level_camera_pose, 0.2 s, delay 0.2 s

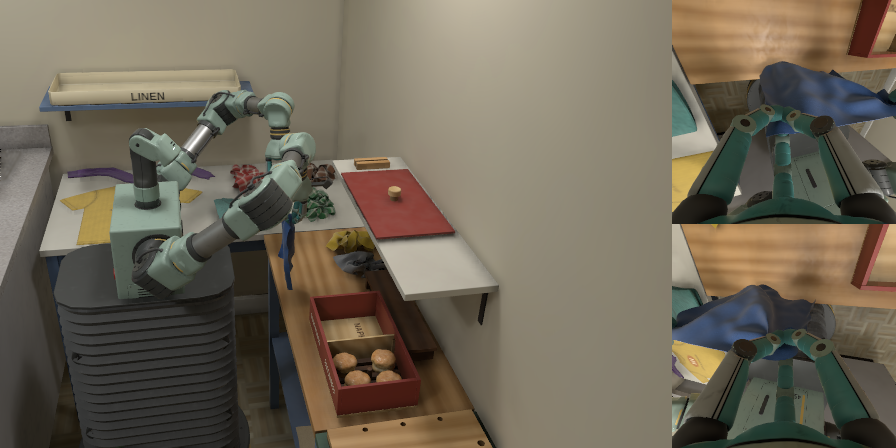R -82 879 1613, -5 97 24, -30 22 -93, 0, tips 0 -5 148, 5 2 148, -6 6 149. L -124 878 1795, 6 97 -25, 67 -23 -71, 0, tips 0 4 147, 6 -4 148, -7 -6 148. Base. Camera 1156, 2 49 87, 100 -4 0
R479720653495597524470522407000t500500500i500500500m500500500 L469720699506597475567477429000t500500500i500500500m500500500 B500500500

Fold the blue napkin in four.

R466721650499598518470517406035t500525483i470484475m531479474 L455721696509597475566476429032t500476484i472516476m529519476
